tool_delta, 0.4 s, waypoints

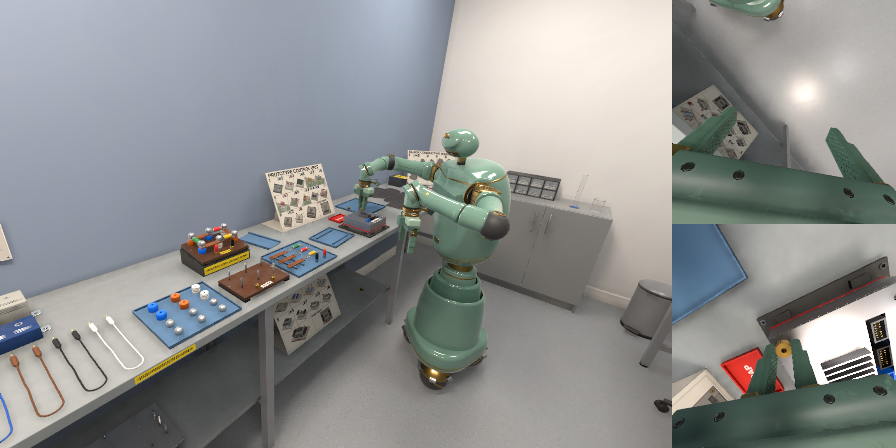R 181 545 1658, -2 100 0, 64 1 -77, 19. L 307 504 1115, -1 100 0, 8 0 -100, 110. Base. Camera 627, 2 37 93, 100 -7 0

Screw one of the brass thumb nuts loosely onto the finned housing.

R500499500499500607481 L500500500 B500500500
